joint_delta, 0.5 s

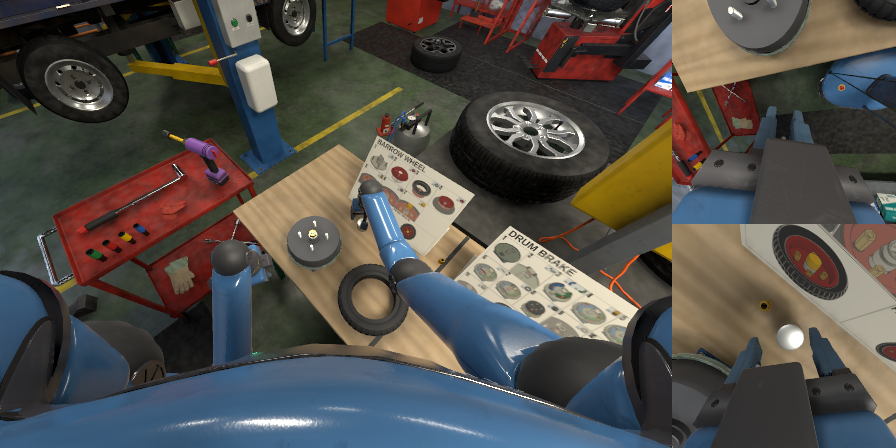R joints -13 31 55 -2 -73 10, 652 -86 80, 24 2 -97, 7 -100 -1, 69. L joints 2 -16 141 1 -110 -70, 355 220 219, 26 -1 -97, -90 -36 -23, 23. Torso joints 840. Base. Camera 99 2 892, 53 2 -85, 3 -100 0

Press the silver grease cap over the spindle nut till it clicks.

R503512398492594507500 L501500500500500499500 B500500500
